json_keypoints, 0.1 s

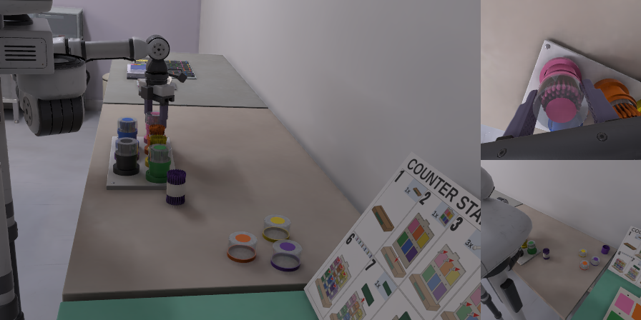R 542 349 76, 0 0 -100, 44 -90 0, 57. Base. Camera 193 -1109 544, 37 86 -36, 93 -37 8
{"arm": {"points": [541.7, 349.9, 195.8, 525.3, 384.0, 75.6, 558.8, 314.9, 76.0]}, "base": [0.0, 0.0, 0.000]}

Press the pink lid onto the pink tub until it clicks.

{"arm": {"points": [541.9, 349.9, 196.1, 527.8, 379.7, 75.9, 556.9, 319.4, 76.2]}, "base": [-0.1, 0.0, 0.000]}
